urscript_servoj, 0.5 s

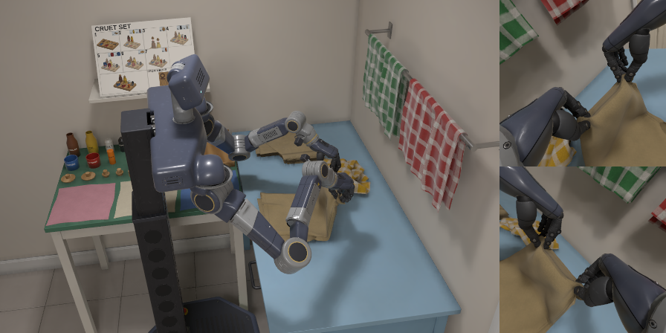R joints 33 60 -71 100 40 -71 40, 553 -43 975, 8 17 -98, 94 31 13, 0, tips 18 38 124, 22 53 127, 2 48 125, -12 47 121, -27 49 110. L joints 34 47 -51 97 44 -77 10, 563 95 974, 5 -18 -98, -89 43 -13, 2, tips 15 -38 124, 23 -54 127, 4 -55 125, -13 -47 122, -28 -49 109. Torso joints 584. Base. Camera 10 -1418 2117, 13 81 -57, 98 -19 -4
servoj([0.5791, 1.0454, -1.2442, 1.7441, 0.6911, -1.2347, 0.6985]) # right
rq_move(255) # right
set_thumb([0.018, 0.038, 0.124]) # right
set_index([0.022, 0.053, 0.127]) # right
set_middle([0.002, 0.048, 0.125]) # right
set_ring([-0.012, 0.047, 0.121]) # right
set_little([-0.027, 0.049, 0.110]) # right
servoj([0.5904, 0.8231, -0.8944, 1.6923, 0.7683, -1.3418, 0.1664]) # left
rq_move(251) # left
set_thumb([0.015, -0.038, 0.124]) # left
set_index([0.023, -0.054, 0.127]) # left
set_middle([0.004, -0.055, 0.125]) # left
set_ring([-0.013, -0.047, 0.122]) # left
set_little([-0.028, -0.049, 0.109]) # left
set_torso([0.584])
set_base([0.000, 0.000, 0.0000])

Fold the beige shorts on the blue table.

servoj([0.5761, 1.0441, -1.2433, 1.7246, 0.6949, -1.2220, 0.6875]) # right
set_thumb([0.020, 0.075, 0.105]) # right
set_index([0.018, 0.026, 0.113]) # right
set_middle([0.005, 0.038, 0.119]) # right
servoj([0.5833, 0.8276, -0.8927, 1.6690, 0.7712, -1.3305, 0.1585]) # left
rq_move(255) # left
set_thumb([0.020, -0.074, 0.104]) # left
set_index([0.018, -0.027, 0.114]) # left
set_middle([0.004, -0.046, 0.120]) # left
set_base([-0.117, 0.008, 0.0000])
